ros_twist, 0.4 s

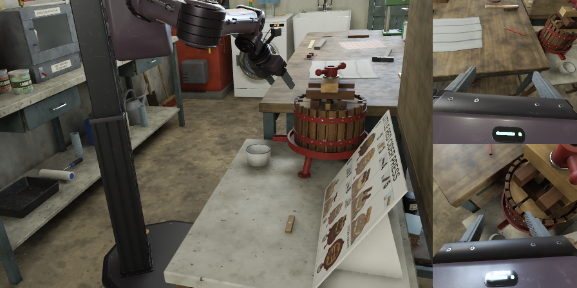R 461 -171 286, 57 28 -77, 44 -90 0, 78. L 482 371 378, 63 -53 -57, -64 -76 0, 110. Base. Camera 26 -1342 624, 16 90 -40, 98 -21 -7

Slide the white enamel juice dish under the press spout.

right_twist: {linear: {x: -0.125, y: -0.014, z: -0.188}, angular: {x: 0.11, y: -0.18, z: 0.34}}
right_gripper: {position: 0.109}
left_twist: {linear: {x: 0.000, y: 0.000, z: 0.000}, angular: {x: 0.00, y: 0.00, z: 0.00}}
left_gripper: {position: 0.110}
cmd_vel: {linear: {x: 0.000, y: 0.000}, angular: {z: 0.000}}
